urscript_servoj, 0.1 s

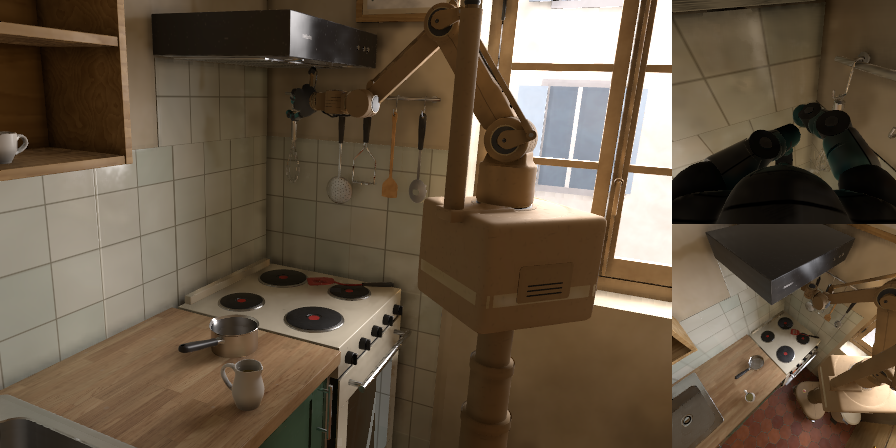R joints -38 35 132 91 -13 34, 666 440 1589, 90 43 -1, 35 -74 -58, 27, tips 0 7 107, 19 11 120, -38 22 121. Torso joints 522. Camera -1180 927 1628, 91 -33 -24, -33 -94 4
servoj([-0.6679, 0.6151, 2.3024, 1.5927, -0.2256, 0.5950])
rq_move(203)
set_thumb([0.000, 0.007, 0.107])
set_index([0.019, 0.011, 0.120])
set_middle([-0.038, 0.022, 0.121])
set_torso([0.522])

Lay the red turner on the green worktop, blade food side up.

servoj([-0.6441, 0.6061, 2.3198, 1.5551, -0.1352, 0.4726])
set_index([0.019, 0.011, 0.121])
set_middle([-0.037, 0.021, 0.120])
